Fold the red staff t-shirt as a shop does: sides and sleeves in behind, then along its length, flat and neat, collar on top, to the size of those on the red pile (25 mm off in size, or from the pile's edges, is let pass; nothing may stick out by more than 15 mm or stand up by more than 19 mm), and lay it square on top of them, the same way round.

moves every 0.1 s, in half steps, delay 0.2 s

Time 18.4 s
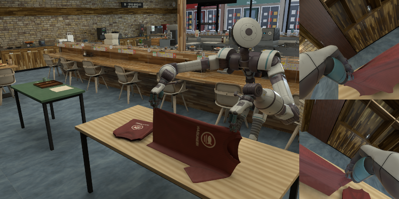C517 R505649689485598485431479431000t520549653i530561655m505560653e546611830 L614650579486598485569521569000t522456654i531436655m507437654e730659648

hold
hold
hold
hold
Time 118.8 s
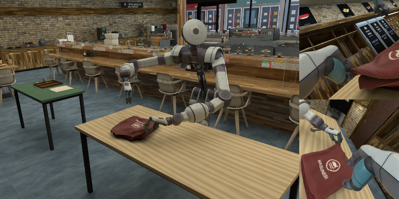C517 R448665773501600491509491401050t521523653i530593655m506594655e451613916 L486696696429569485567573514000t520454653i530436655m508445650e648657740

L521452522501500497500
R500500500 L519462519501500497500
L513472513501502497500
L506486506
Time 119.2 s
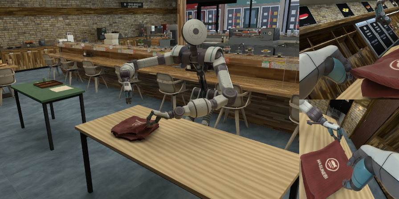C517 R448665773501600491509491401050t521523653i530593655m506594655e451613916 L490687700430570485568571515000t520454653i530436655m508445650e655652737

hold
hold
hold
hold
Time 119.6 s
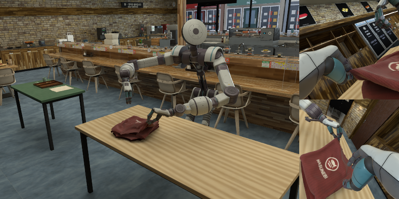C517 R448665773501600491509491401050t521523653i530593655m506594655e451613916 L491685700431570485569571514000t520454653i530436655m508445650e656650736

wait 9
L502494503500498500500
R499498498 L507486507
L510476512500496500500
R498496497500498500500 L513468513500494500500
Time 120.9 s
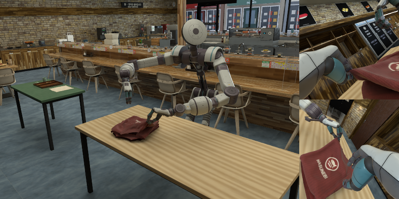C517 R448665772501600491509491401050t521523653i530593655m506594655e451613916 L491684701431571485569571515000t520454653i530436655m508445650e658650737

R497498495 L516464518500492500500
R497496492 L520458523500492500500
R500498488500498500500 L524450530500492500500
R501496483 L528446532500490500500e531512511
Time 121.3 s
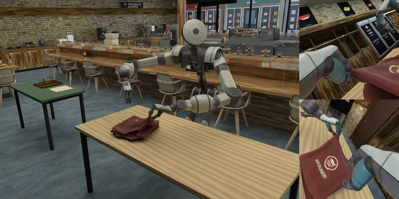C517 R447665771501600491510491401050t521523653i530593655m506594655e451613915 L495677705432571481568571519000t520454653i530436655m508445650e663653739

R501498480500498500500 L530446535500488500500
R502498477500496500500 L530450535500488500500
R504500476 L531456537500490500500
R504500473500498500500 L534458538500490500500
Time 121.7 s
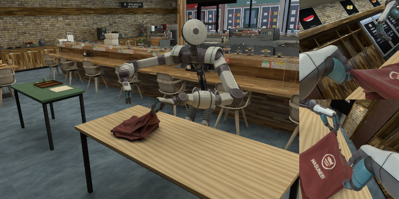C517 R448664767501600491512491401050t521523653i530593655m506594655e451614910 L502664713434571475566571525000t520454653i530436655m508445650e669657742

R503500472500498500500 L535462539500490500500
R504500469500496500500e499498469 L535466539500488500500
R506502465500492500500 L536470541500486500500e518520517
R508506461500488500500 L537474543500484500500e516520518
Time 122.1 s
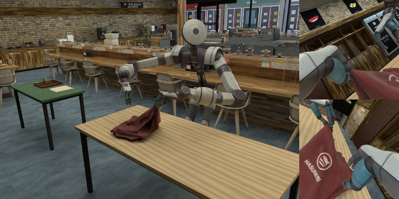C517 R449664760502600492515491401050t521523653i530593655m506594655e451614904 L510656721436571470564571530000t520454653i530436655m508445650e674661745

R512512452500486500500 L538474544500484500500
R516520444500486500500 L539476546500484500500
R520524435500486500500 L541478545500482500500
R520528428498486501500 L542480546499482498500
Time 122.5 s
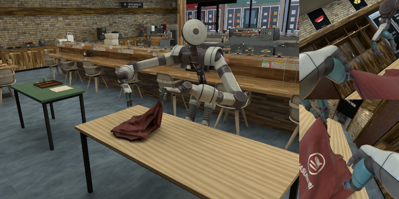C517 R451666751503600492523491403050t521523653i530593655m506594655e452617892 L518651729439570463560571537000t520454653i530436655m508445651e678666749

R522532421498486501500 L543480548499484498500e505518516
R525534417501486502500 L544482550500484500500e505516516
R524532420501488502500 L542488546502484499500
R523528425498490501500 L538492540501486497500
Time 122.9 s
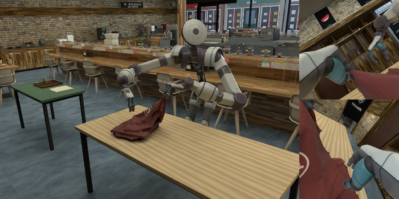C517 R456673735504600493534492406050t521523653i530593655m506594655e457621874 L528647739444570456555571544000t520454653i530436655m508445651e679670754

R520526439498492501500e528510434 L532494534499490498500
R515524450498492501500e525504443 L524496530499492498500
R511516462498494501500 L519496521500494500500
R509512473 L513500516502494499500
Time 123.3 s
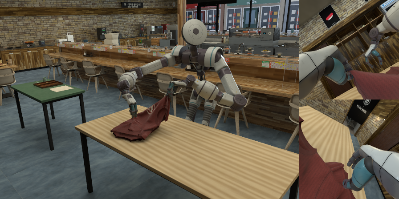C517 R460679720504600492541491409050t521523653i530593655m506594655e463624858 L535645746449570451551571549000t520454653i530436655m508445651e679674757

R505504485498498501500 L508500509
hold
R500500500500500500500
hold
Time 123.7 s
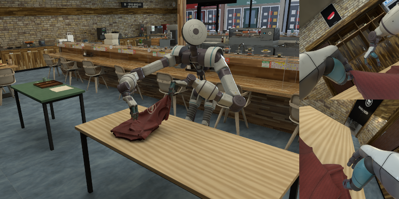C517 R461680717504600492542491410050t521523653i530593655m506594655e465624854 L537646748450571450550571550000t520454653i530436655m508445651e679676759

hold
hold
hold
hold
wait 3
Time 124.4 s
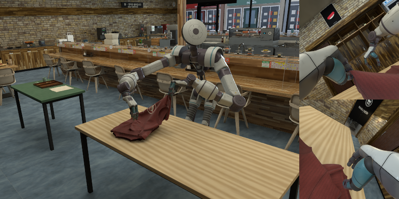C517 R461680717504600492542491410050t521523653i530593655m506594655e465624854 L537646748450571450550571550000t520454653i530436655m508445651e679676759

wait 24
R506504494501498502500t500502500i500497500m500497500
R513510487501494502500i500498500m500499500
R519518478501490502500t501513499i500492499m500495499
R521526474503490501500t500502500i500498500m500497500
R525532469504488502500t500504499i500496499m500497499
R526538471504484502500t499496500i500502500m499500500
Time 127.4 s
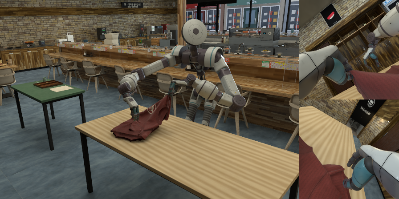C517 R465684713504600494547493412037t522530653i530587654m506589654e469626848 L537646748450571450550571550000t520454653i530436655m508445651e679676759

R525540472504484502500m500501500
R521542474504484502500i500502501
R518542476502484503500t500499501
R514546481503484505500
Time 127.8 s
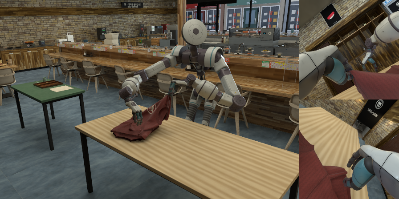C517 R469691708503600496556495417041t521527653i530589654m506589654e478628836 L537646748450571450550571550000t520454653i530436655m508445651e679676759

R510546486505488504500
R510546489504492502500
R506544494501494502500
R504542495501496502500
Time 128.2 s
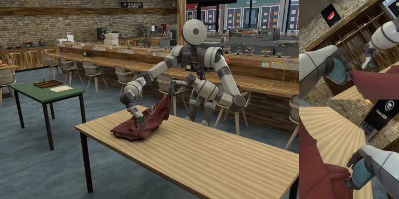C517 R472701705502600499564498424042t521527653i530589655m506590654e488630825 L537646748450571450550571550000t520454653i530436655m508445651e679676759

R501532497501498502500
R501522497501498502500
R500512500
hold
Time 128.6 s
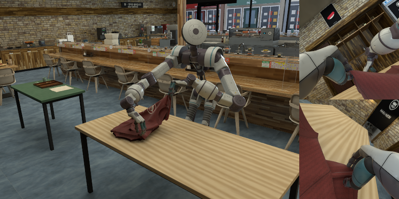C517 R472709704501600500567499426042t521527654i530589655m506590654e494631820 L537646748450571450550571550000t520454653i530436655m508445651e679676759

R500500500
hold
hold
hold
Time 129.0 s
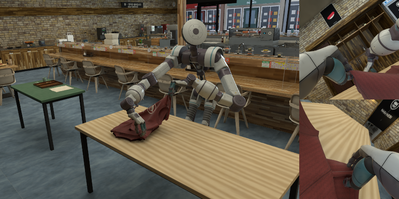C517 R473710704501600500567500426042t521527654i530589655m506590654e495631820 L537646748450571450550571550000t520454653i530436655m508445651e679676759

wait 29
R500502500t500504500i500497500m500498500
R500504500t500506500i500494500m500496500
Rt500506500i500494500
Rt500505500i500494500m500496501
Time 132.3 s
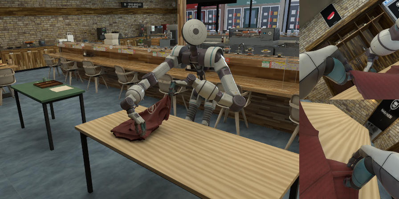C517 R473710704501600500567500426039t521529654i530588655m506589654e495631820 L537646748450571450550571550000t520454653i530436655m508445651e679676759

Rt500505500i500494500m500496501
Rt500505500i500493500m500495500
Rt500505499i500493499m500494499
Rt500506499i500492499m500494499
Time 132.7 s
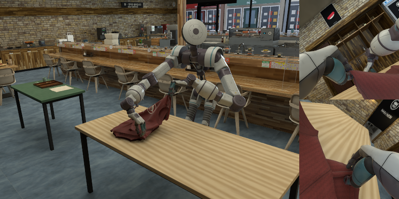C517 R473710703501600500567500426028t521535654i530581655m506584655e495631820 L537646748450571450550571550000t520454653i530436655m508445651e679676759

Rt500505500i500492499m500495500
Rm500495500
Rt500503500i500493499m500495500
Rt500505500i500494500m500495500
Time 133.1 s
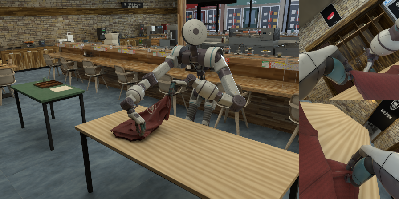C517 R473710703501600500567499426015t522541653i530574655m506578654e495631820 L537646748450571450550571550000t520454653i530436655m508445651e679676759

R497496502t500505500i500494500m500495500
R497486502500502500500t500505500i500493499m500495500
R498470504497504499500t500506500i500492499m500495500e460494533
R499456506495506496500t500506500i500493499m500495500
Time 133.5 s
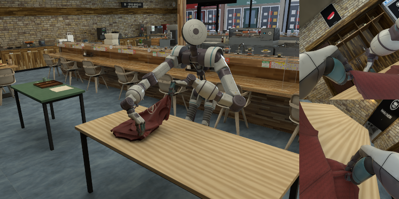C517 R473709704501600500567500426005t521545654i530568655m506572655e493631821 L537646748450571450550571550000t520454653i530436655m508445651e679676759

R498448511494508494500t500507499m500495500
R499450510494510494500t500503499i499496499m500494500
R499450513492512495500m500494499
R502450513492514495500t500510498i499493498m500498499
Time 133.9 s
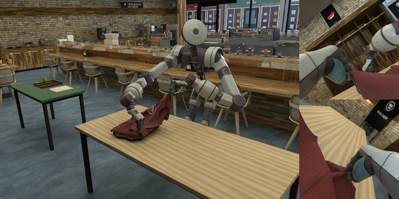C517 R472700705503600497563496422000t521545655i531566656m506567655e483630831 L537646748450571450550571550000t520454653i530436655m508445651e679676759

R500452519494514494500t502525492i499485494m500495496e454492558
R501452521493514493500t504538485i498476490m501491494e458490556
R500460519494512494500t506544480i498471486m501487493
R501470516495508496500
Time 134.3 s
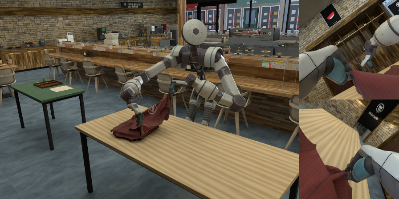C517 R473688709505599491553489416000t521547654i531565656m506563654e473629843 L537646748450571450550571550000t520454653i530436655m508445651e679676759

R503484508498504497500
R499494503499502498500
R502500499
hold
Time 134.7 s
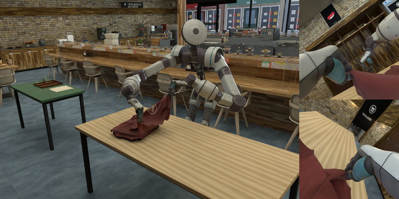C517 R473684711507599488549486414000t520549654i531565656m506563654e470628848 L537646748450571450550571550000t520454653i530436655m508445651e679676759

hold
hold
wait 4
L497492499498500501500
R498498501499502498500 L494482499497498502500
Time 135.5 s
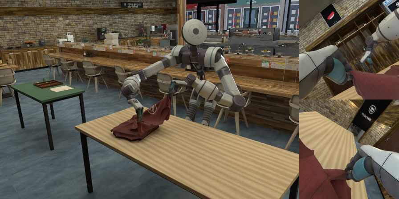C517 R473684711507599488549486414000t520549654i531565656m506563654e470629848 L537646748450571450550571550000t520454653i530436655m508445651e679676759

R497498502497504499500 L492472495496498505500
R494498506497506499500 L490464495494498506500e480496491
R493496507497506499500 L487454494491498508500e472494487
R493494507496508498500 L484446494489496509500e464496488
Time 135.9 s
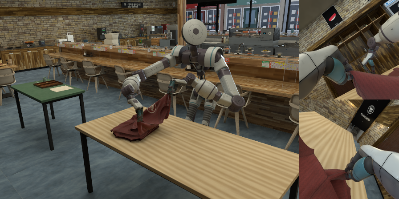C517 R473684711507599487547485413000t520549654i531565656m506563654e469629850 L535640747449568448547573549000t520454653i530436655m508445651e675675758

R493496507496510498500 L480438491489496509500e454498487
R489494509496510498500 L477426491486494512500e446496487
R488494510495510496500 L476426492486494512500e444494487
R488494510493510497500 L477424494487494513500e444492487
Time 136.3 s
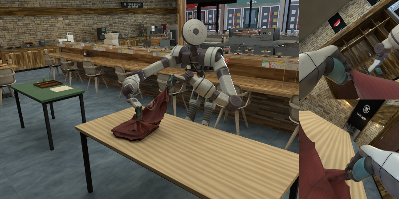C517 R471682713507598484541482411000t520549654i531565656m506563654e466629855 L531626745446559441540580544000t520454653i530436655m508445651e666675755

R489494512494510499500 L475424495487494513500e444490487
R487492513494510499500 L475424495486496512500e445488486
R486490512494510499500 L474424493486496512500e448484486
R484494513496510498500 L474426493486498512500e450482485
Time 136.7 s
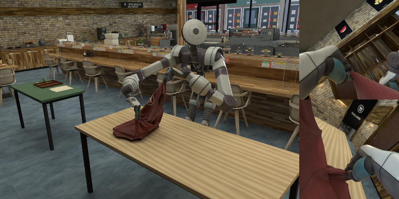C517 R468681715508597478533477408000t520549654i531565656m506563654e464630861 L525608743443547432531588536000t520454653i530436655m508445651e654672752

R484490513496510498500 L473424496486498512500e450478485
R485494514494510499500 L475426498486498512500e450478485
R484490515494510499500 L474424500486498512500e448476486
R484492515494510499500 L474428500486498512500e449476488
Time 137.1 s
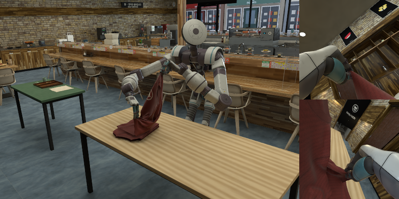C517 R464679718507596474526474407000t520549654i531565656m506563654e461629866 L519591742441536427523593527000t520454653i530436655m508445651e643667748

R481492515494510499500 L474432500488498510500e453476490
R484494513496508498500 L478442503489498509500e460478493
R488494510497508499500 L482450502491498508500e467480493
R489496509497506499500 L487460502493500507500
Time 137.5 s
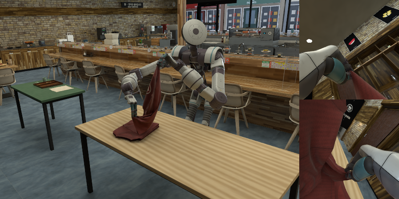C517 R461677720506596471520471407000t520549654i531565656m506563654e459629872 L515578742440526424517596520000t520454653i530436655m508445651e632662746

R493498507497504499500 L488470500494500506500
R494498506 L493480500
R497496502 L496488501
L500494500498500501500
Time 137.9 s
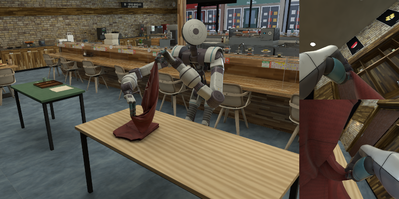C517 R459677722506595470517469406000t520549654i531565656m506563654e459629875 L512572742440521423513598517000t520454653i530436655m508445651e628660745

hold
hold
R500500500
hold
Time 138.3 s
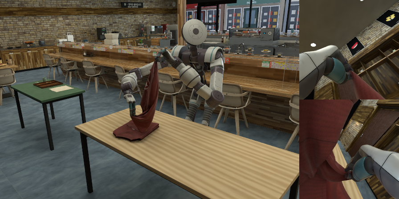C517 R459676722506595470517469406000t520549654i531565656m506563654e459629875 L512571742440520423513598516000t520454653i530436655m508445651e628660745

hold
hold
hold
hold
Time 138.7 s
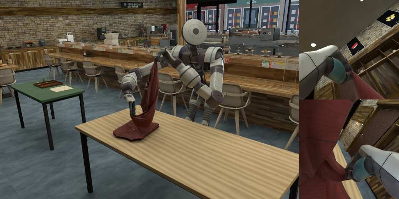C517 R459676722506595470517469406000t520549654i531565656m506563654e459629875 L512571742440520423513598516000t520454653i530436655m508445651e628660745

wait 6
Rt506537483i497475488m500492495
Rt503513494i499497497m500509500
Rt501476501i499529502m500527502
Rt502462500i500544500m500540501
Rt501458500i499537498m500530500
Rt500476498i499518497m500519499
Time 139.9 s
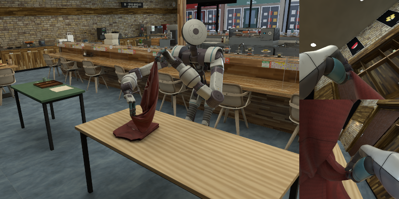C517 R459676722506595470517469406021t521540654i531580657m506582655e459629875 L512571742440520423513598516000t520454653i530436655m508445651e628660745

Rt500491499
hold
hold
hold
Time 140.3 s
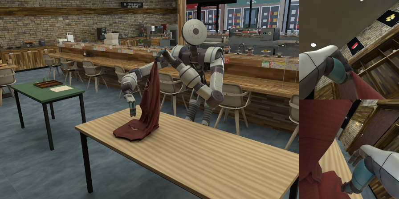C517 R459676722506595470517469406080t522508653i530608654m506608654e459629875 L512571742440520423513598516000t520454653i530436655m508445651e628660745

hold
hold
hold
hold
